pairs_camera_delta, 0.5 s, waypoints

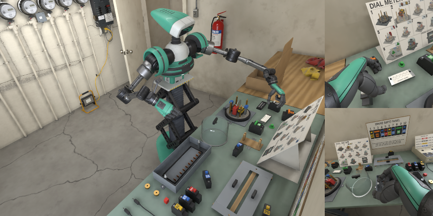R 88 21 1140, 67 34 66, 51 44 -74, 16, tips 15 25 124, 15 69 125, 6 44 74, -10 40 66, -22 39 59. L 747 -25 1380, -23 93 28, -69 -36 62, 46, tips 15 -17 124, 24 -77 125, 6 -78 125, -10 -40 66, -21 -39 60. Base. Camera 912, -9 -82 -57

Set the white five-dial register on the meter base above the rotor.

R: position x=+0 y=+1 z=-1 rotation rx=+0.0 ry=+0.4 rz=+0.2 grip=+1 thumb thumb_x=+0 thumb_y=+0 thumb_z=+0 index index_x=+0 index_y=-1 index_z=+0 middle middle_x=+0 middle_y=+0 middle_z=+0 ring ring_x=+0 ring_y=+0 ring_z=+0 little little_x=+1 little_y=+0 little_z=-1 | L: position x=-28 y=+76 z=+12 rotation rx=-0.1 ry=+0.2 rz=-0.3 grip=+1 thumb thumb_x=+0 thumb_y=+1 thumb_z=+0 index index_x=+0 index_y=+0 index_z=+0 middle middle_x=+0 middle_y=+0 middle_z=+0 ring ring_x=+1 ring_y=+0 ring_z=+0 little little_x=+0 little_y=-1 little_z=+0 | base forward=+0 left=+0 turn_left=+0.0
